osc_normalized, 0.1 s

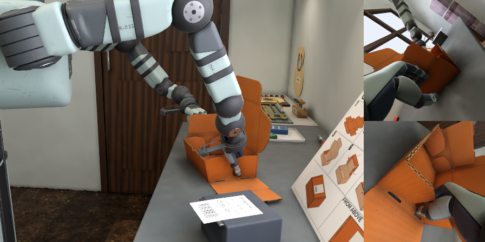R 552 -81 16, 31 -6 -95, 23 97 1, 0, tips 11 34 104, 16 43 105, 3 44 104, -10 43 101. L 517 150 60, 14 -48 -87, -8 87 -49, 37, tips 12 -16 104, 17 -63 105, 3 -67 105, -11 -64 102. Base. Camera 166 -906 390, 26 93 -25, 97 -26 1

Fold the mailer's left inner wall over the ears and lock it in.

[0.000, 0.000, 0.000, 0.000, 0.000, 0.000, 1.00, 0.000, 0.000, 0.000, 0.000, 0.000, 0.000, 0.000, 0.000, 0.000, 0.000, 0.000, 0.000, 0.000, 0.000, 0.000, 0.000, 0.000, 0.000, 0.02, 0.000, 0.000, 0.000, 0.000, 0.000, 0.000, 0.000, 0.006, 0.000, 0.000, 0.000, 0.000, 0.000, 0.000, 0.000]
